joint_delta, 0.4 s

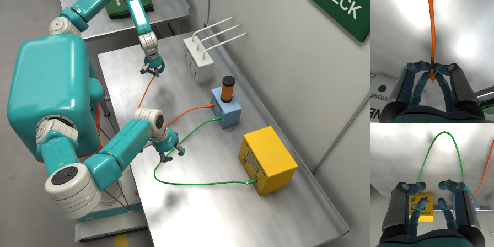R joints 132 91 -123 132 99 -63 5, 385 -315 222, 29 4 -96, 56 81 20, 38, tips 0 -25 123, 26 0 123, 0 26 123, -26 0 123. L joints 108 58 -116 122 -91 60 -94, 397 237 75, 10 13 -99, -99 -8 -11, 13, tips 0 11 123, 13 0 122, 0 -15 123, -16 0 122. Torso joints 460. Base. Camera 327 -851 1107, 11 58 -80, 98 -20 -1

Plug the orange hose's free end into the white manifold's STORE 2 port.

R500500500500500500500501i500500500m500500500r500500500 L486530495469429461183487t500491495i490500494m500513493r512500494 B500500500
